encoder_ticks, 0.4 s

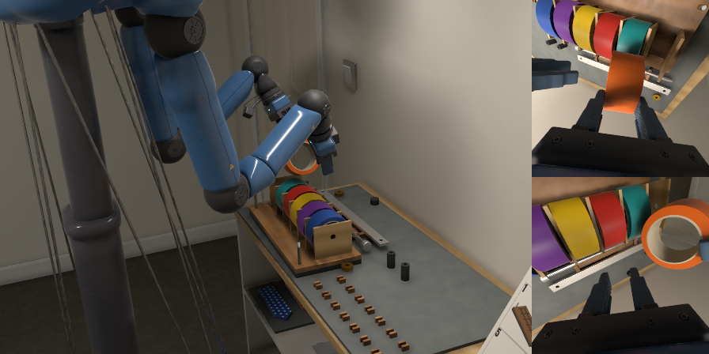R joints -27 8 110 14 -91 35, 486 52 212, 28 42 -86, 1 90 44, 32. L joints 10 -1 127 25 -107 3, 464 192 248, 36 -35 -86, 4 93 -36, 48. Torso joints 830. Base. Camera -152 -1403 814, 29 88 -37, 94 -33 -7
1742,2137,3297,2210,1018,2445,32,2164,2040,3497,2337,835,2084,48,830,0,0,2048

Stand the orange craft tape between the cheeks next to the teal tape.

1690,2143,3299,2082,1001,2467,32,2074,1994,3571,2122,855,2050,38,830,0,0,2048
